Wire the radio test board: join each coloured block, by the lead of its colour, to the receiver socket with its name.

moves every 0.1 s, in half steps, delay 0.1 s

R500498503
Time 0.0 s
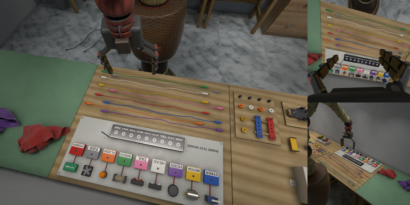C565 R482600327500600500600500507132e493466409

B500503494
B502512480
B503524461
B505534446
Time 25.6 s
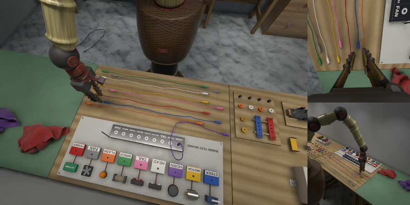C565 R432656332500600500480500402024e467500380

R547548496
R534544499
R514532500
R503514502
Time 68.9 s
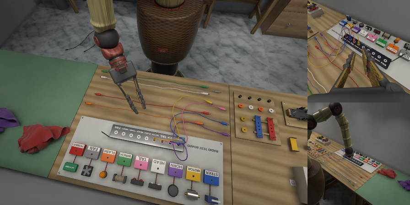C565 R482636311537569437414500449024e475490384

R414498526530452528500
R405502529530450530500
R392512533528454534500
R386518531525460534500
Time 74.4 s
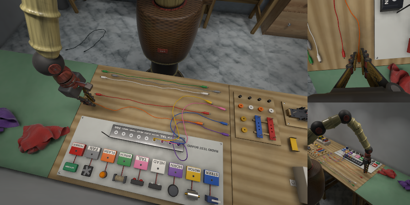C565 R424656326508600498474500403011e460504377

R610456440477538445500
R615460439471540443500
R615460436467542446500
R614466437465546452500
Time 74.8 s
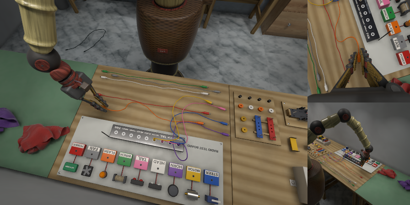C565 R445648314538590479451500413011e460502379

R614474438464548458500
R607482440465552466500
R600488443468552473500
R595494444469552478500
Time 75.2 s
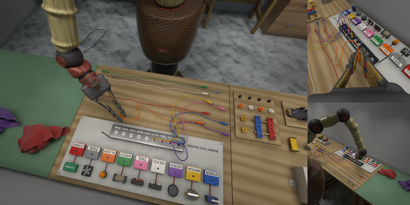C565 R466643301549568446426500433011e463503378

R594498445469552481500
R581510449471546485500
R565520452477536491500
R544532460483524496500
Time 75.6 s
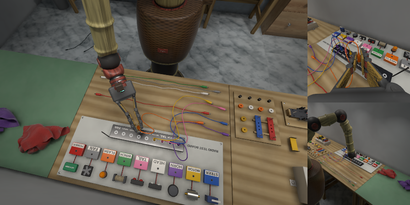C565 R484643290534549420408501461011e475508371

R527536468
R513534477496506499500
R506522487
R502512494
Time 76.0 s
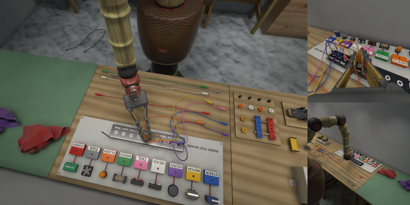C565 R491650283526542413404500472011e481518363

hold
hold
R501496503
hold
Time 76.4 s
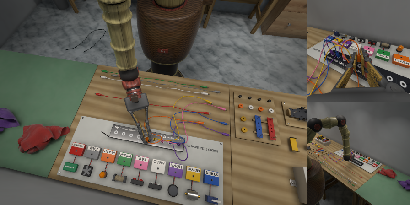C565 R491652282525542413404500472011e481520362

hold
hold
hold
R499498502
hold
hold
R501496503
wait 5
R499506502
R499516502
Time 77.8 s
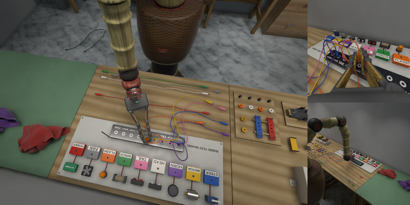C565 R491652282525542413404500472011e481520362

R501518503
R501514503
R499508504
R500508507
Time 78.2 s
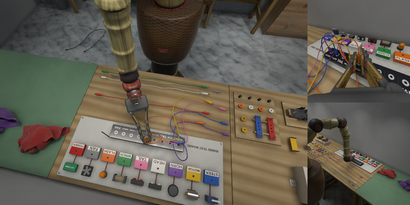C565 R491656282525542413404500472011e481523361

R499506509
R498504513502500501500
R497504518502500504500
R498504520
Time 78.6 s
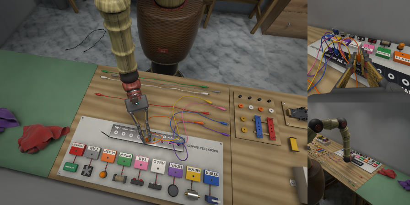C565 R490656283525541412404499472011e480525361

R499504523503500502500
R499506523503500502500
hold
hold
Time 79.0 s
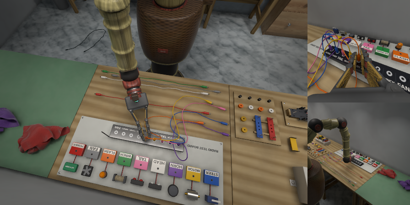C565 R490656285524541412404497472011e480524361

hold
hold
R501510506
R499516504
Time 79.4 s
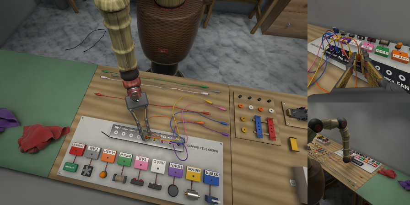C565 R490656285524541412404497472011e479524362

R499518504
R500516507
R501516506
R501516503
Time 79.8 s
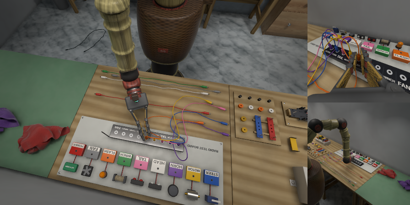C565 R490657285524540412404497472011e479526361

R501516506
hold
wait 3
R499504504
R501496503
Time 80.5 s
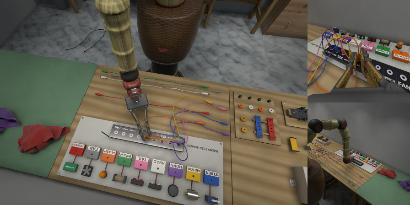C565 R490657285525540412404497472011e479526361

R501494503
hold
hold
R499496504500500500510
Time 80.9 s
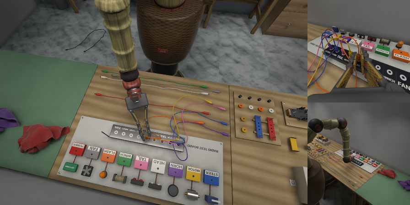C565 R490657285524542413404497472011e480525361

R499498504500500500507
hold
hold
hold
hold
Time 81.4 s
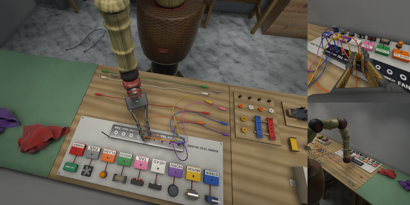C565 R490657285524542413404497472016e479525361

hold
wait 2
R499490509499500497500
R496482519502500494500
R491472538
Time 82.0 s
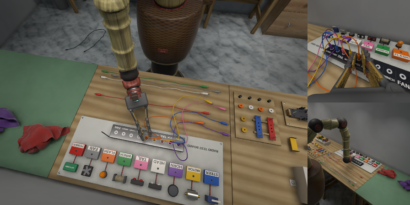C565 R490657286525542413404498472018e479524362

R486460551503500499506
R481448570508500503500
R478434577512498504500
R472432583520492506500
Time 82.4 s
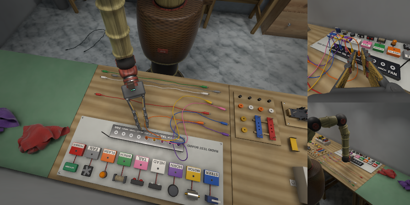C565 R486649297524546414404500472018e476516368

R468436582528482509500
R457450580533468513500
R447464577537456516500
R439480574538450522500
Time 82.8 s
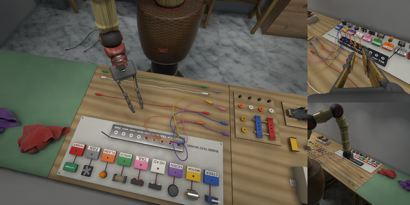C565 R480638314532562429409500458024e473495383

R436488568536448525500
R435496569535448527500
R429502575534446531500
R420508581531450533500
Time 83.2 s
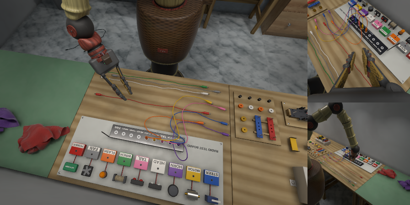C565 R467636327540582459429500430024e470486391

R415516585527456535500
R414524586523462533500
R414530586521466534500
R414532586516470533500
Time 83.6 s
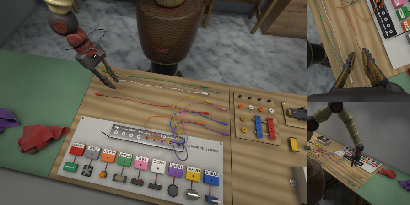C565 R450640344529594484453500412024e467484394

R415534585513472534500
R419534582513472531500
R424538579511474530500
R433540568509480523500
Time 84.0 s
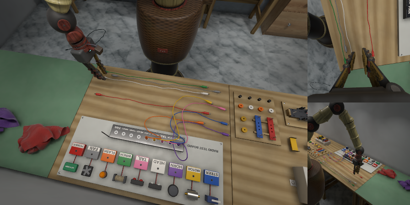C565 R433647360511599496470500405024e463485396

R445538555506484516500
R460530540504490512500
R475522526502494508500
R487512515
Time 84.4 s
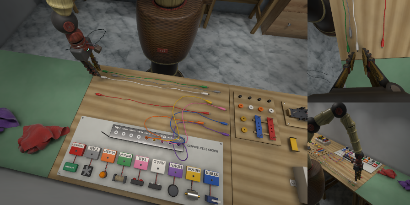C565 R423654371501600500479500402024e456489398

R495502507501498503500
hold
hold
hold
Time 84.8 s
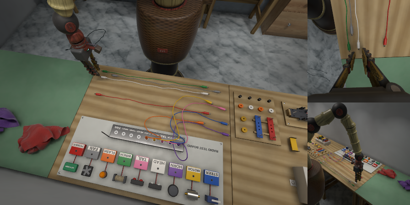C565 R421656372500600500480500402024e455491399

R502498501
hold
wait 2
R504498501
hold
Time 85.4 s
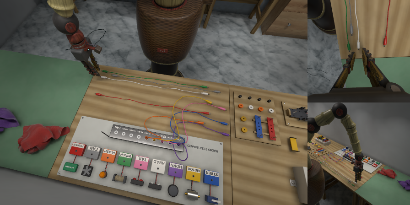C565 R421656372500600500480500402024e455491399

hold
R502496501
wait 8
R517508500500500500496
R531522497
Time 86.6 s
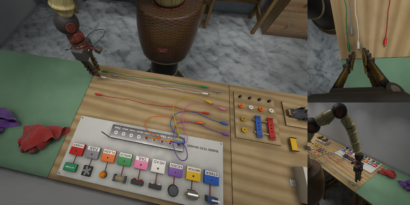C565 R422656371500600500480500402024e455491398

R545540495
R545548492
R532544496
R514530500
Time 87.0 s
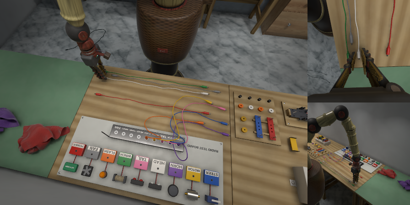C565 R430665370500600501480500402020e455495393

R503514502
hold
hold
R502500501500500500480
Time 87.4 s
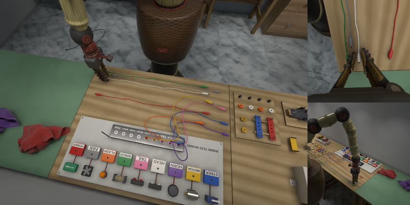C565 R430667370500600500480500402020e454498391

hold
hold
hold
hold
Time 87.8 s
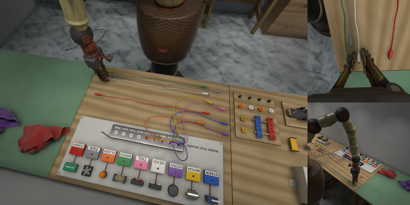C565 R430667370500600500480500402020e454498391

hold
hold
hold
hold
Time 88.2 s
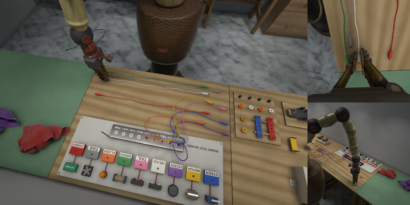C565 R430668370500600500480500402011e454499391

hold
hold
hold
R504486501
R507472497
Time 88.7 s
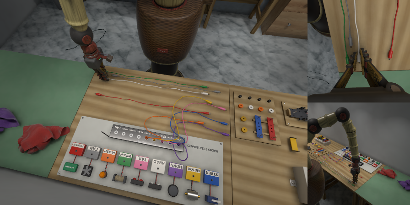C565 R430668370500600500480500402011e454499391

R511450484499504494500
R522438472498508489500
R534434448494516477500
R548440431491522467500
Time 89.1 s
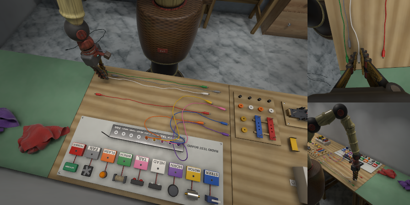C565 R433658366504600499477500403011e458493393

R558448409485528458500
R568458398481532453500
R571464394476534450500
R569464392471536451500
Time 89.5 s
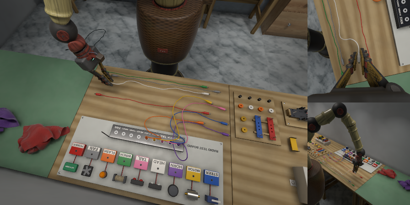C565 R445649348530594487458501409011e460491392

R569466392469538454500
R569468392468542458500
R571476391467544463500
R569482390467548467500
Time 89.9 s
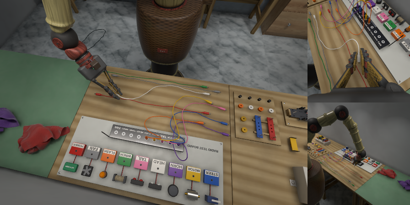C565 R459644326549577460436501423011e458496389

R570488388466552472500
R566492390467554477500
R563498395469552481500
R557504403470548487500
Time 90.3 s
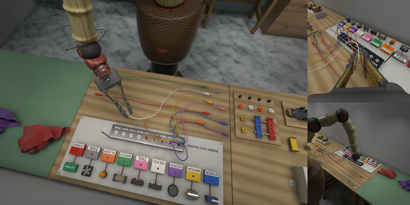C565 R472642304542557430414500449011e463503381

R547514418477540491500
R535526435482528495500
R523534453489516498500
R513536467
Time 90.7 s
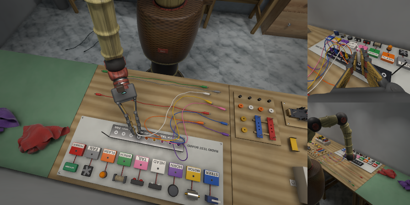C565 R481646288527543414405500470011e473512370

R505526482
R504516491
R502506497
hold
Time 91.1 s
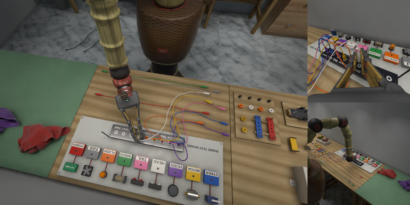C565 R482652284526543413404500471011e475519365

hold
hold
hold
hold
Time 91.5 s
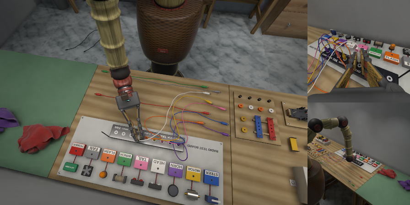C565 R482652284526543413404500472011e475520365

Re485502475
Re485502475
Re485502475
Re485502475
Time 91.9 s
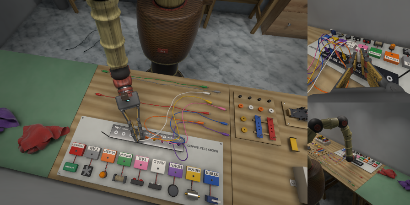C565 R482652284526543413404500472011e475520365

Re485502475
Re485502475
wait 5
R499508502
R497518501
R499522502
R499514502498502499500
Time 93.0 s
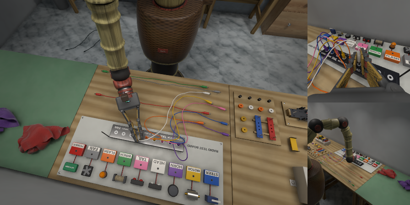C565 R482655284526543413404500471011e474522364

R501508503
R501508506
R502506508502500501500
R498504513501500503500
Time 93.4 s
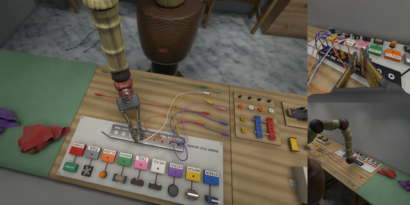C565 R482656284525541413404500472011e474525363

R497504518
R497504522502500504500
R497506522
R498506520502500504500
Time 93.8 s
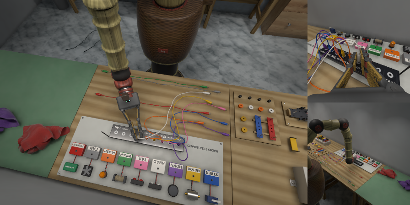C565 R481656286525541412404498472011e473525364

hold
R499504512
R499504509504500501500
hold
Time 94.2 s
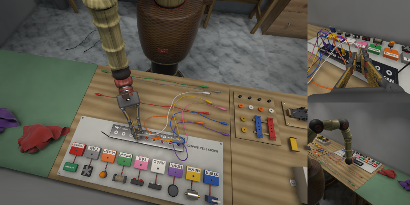C565 R481656287525541412404497472011e472525365

hold
R501508506
R501514503
R501518506
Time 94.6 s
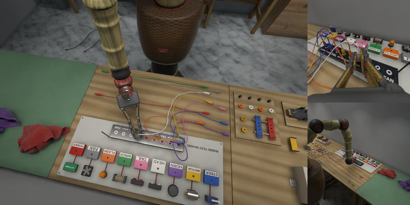C565 R481657287525541412404497472011e472525365

R500516507
R499516504
R501516503
R499516504
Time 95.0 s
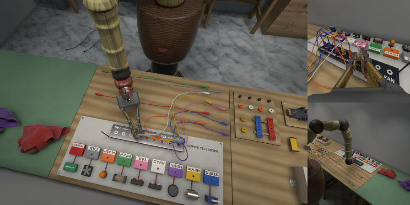C565 R481658287525540412404497471011e472527364

hold
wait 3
R501504503
R501496503
R501494503
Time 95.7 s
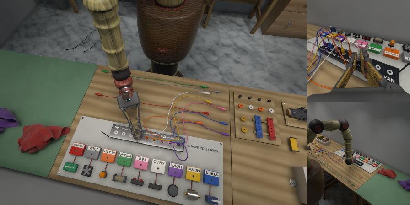C565 R481658287525541412404497471011e472527364

hold
hold
R501496503500500500510
R501496503500500500507
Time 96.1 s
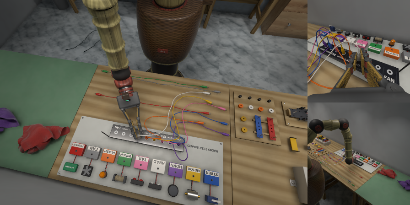C565 R481658287525542413404497472011e473525364

hold
R501498503
hold
R501498503
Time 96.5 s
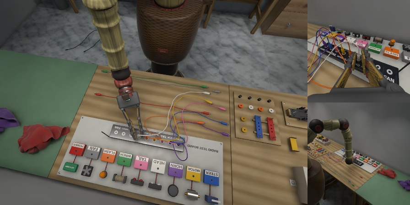C565 R481658287525542413404497472018e473525364

hold
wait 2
R499490509499500497500
R495482521501500496500
R490468542502500497500
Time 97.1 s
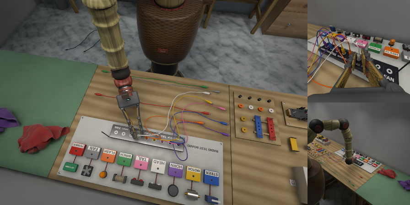C565 R481657288525542413404499472018e472525365

R485454560506500499506
R479436576511500502500
R475428585517496504500
R470428582524486507500
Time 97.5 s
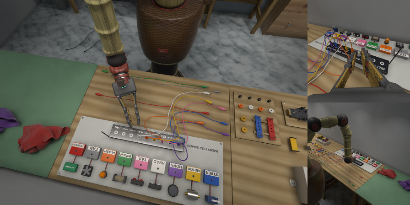C565 R477647300525547415404500472018e469514372

R463440574531474512500
R455458559535464517500
R453476547536456518500
R448488540537450521500
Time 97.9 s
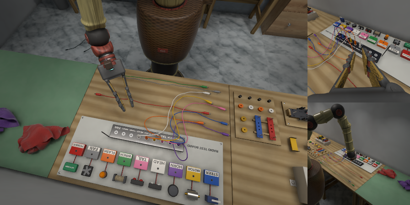C565 R470637314534565432411499455024e468495387

R441494540538446526500
R434498542536444532500
R423506549533444537500
R411518555532446542500
